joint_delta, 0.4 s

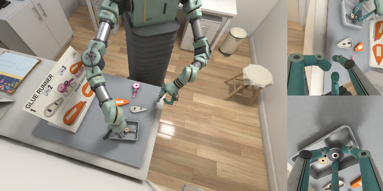R joints 73 35 -87 48 -123 91 -22, 617 -367 39, 0 0 -100, -99 -16 0, 40, tips 0 -25 146, 23 14 146, -27 16 146. L joints 47 12 -53 88 -141 83 -51, 521 -93 88, 10 -66 -75, 11 -74 67, 9, tips 0 0 147, 16 -9 108, -16 -9 108. Torso joints 473. Base. Camera 864 -320 859, -46 16 -87, 29 96 3

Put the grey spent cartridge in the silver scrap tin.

R499498500497500498500501t500498500i501501500m499501500 L500500500499500500500499t500500500i500501501m500500500 B500500500
